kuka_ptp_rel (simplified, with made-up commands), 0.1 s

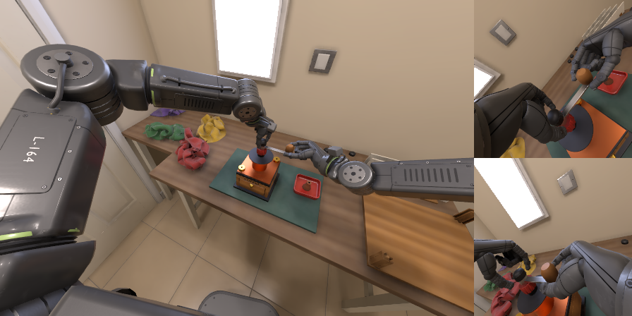R joints 120 47 -143 121 150 30 32, 545 -84 229, 22 91 -36, 97 -24 0, 18, tips 13 18 105, 13 61 105, 5 36 62, -8 34 56, -18 33 50. L joints 115 23 -114 95 86 -47 48, 565 0 234, -1 1 -100, -87 50 2, 22, tips 13 -15 104, 13 -62 106, 5 -37 56, -8 -35 50, -18 -33 45. Torso joints 703. Base. Camera 134 14 576, 70 13 -70, 18 -98 0

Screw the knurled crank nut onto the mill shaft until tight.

R: GRIP(18.0)
L: PTP_REL {A1 1.02, A2 -3.76, A3 -0.99, A4 -1.98, A5 1.53, A6 -6.29, A7 10.68}
L: GRIP(22.6)
L: SET_index({index_x 0.0, index_y 0.1, index_z 0.9})
L: SET_middle({middle_x 0.0, middle_y 0.7, middle_z 2.1})
L: SET_ring({ring_x 0.0, ring_y 1.1, ring_z 1.4})
